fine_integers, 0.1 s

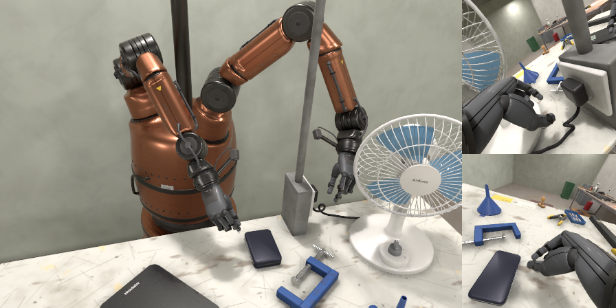R 387 415 104, -24 50 -83, 90 43 1, 0, tips 13 31 105, 13 48 106, 5 37 62, -8 34 56. L 158 588 104, 36 -18 -91, -80 -57 -21, 20, tips 13 -17 104, 13 -63 105, 5 -36 61, -8 -34 55. Camera 1013 728 754, -75 -39 -54, -47 88 1
38664,41549,10355,-13894,-22135,-4304,0,1276,3126,10495,1336,4758,10564,512,3667,6249,-814,3377,5581,15841,58794,10411,-26931,14507,-6494,1989,1316,-1702,10417,1316,-6257,10543,512,-3645,6137,-803,-3383,5485

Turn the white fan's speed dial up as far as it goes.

38636,41518,10403,-13892,-22137,-4310,14,1238,3099,10486,1314,4744,10559,509,3657,6171,-813,3376,5610,16158,59314,10228,-26114,14664,-4422,2835,1303,-1104,10461,1300,-6776,10541,507,-3652,6234,-805,-3350,5577
